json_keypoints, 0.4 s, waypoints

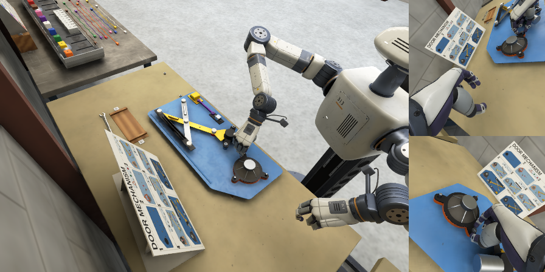R 490 -42 54, 5 4 -100, 78 62 6, 6, tips 15 32 124, 15 62 126, 7 44 74, -10 40 66, -22 39 59. L 421 299 162, 0 -1 -100, -91 42 0, 47, tips 15 -16 124, 24 -78 125, 6 -78 125, -10 -41 66, -21 -39 60. Base. Camera 837 440 826, -21 -60 -77, -97 25 6
{"right": {"points": [484.3, -46.6, 173.7, 479.9, -49.9, 53.1, 500.6, -33.5, 54.8], "thumb": [14.8, 31.5, 124.5], "index": [15.4, 62.2, 125.6], "middle": [6.6, 43.7, 73.8], "ring": [-9.9, 40.0, 65.7], "little": [-21.7, 39.2, 59.1]}, "left": {"points": [421.4, 299.7, 282.2, 391.3, 313.1, 162.1, 451.5, 284.9, 162.2], "thumb": [15.4, -16.1, 124.4], "index": [23.9, -77.6, 125.3], "middle": [6.3, -77.6, 125.3], "ring": [-9.8, -40.6, 65.8], "little": [-21.1, -38.8, 60.0]}, "base": [0.0, 0.0, 0.000]}

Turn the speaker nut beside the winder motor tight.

{"right": {"points": [484.2, -46.7, 173.7, 482.3, -47.8, 53.3, 498.0, -35.5, 54.6], "thumb": [15.6, 41.6, 121.9], "index": [16.5, 50.9, 122.6], "middle": [6.6, 43.7, 71.8], "ring": [-9.9, 40.0, 63.7], "little": [-21.0, 39.0, 58.2]}, "left": {"points": [421.4, 299.7, 282.2, 391.3, 313.1, 162.1, 451.4, 284.9, 162.2], "thumb": [15.4, -16.2, 124.4], "index": [23.9, -77.5, 125.3], "middle": [6.3, -78.4, 125.2], "ring": [-9.8, -40.7, 65.8], "little": [-20.9, -38.7, 60.0]}, "base": [0.1, -0.3, 0.000]}
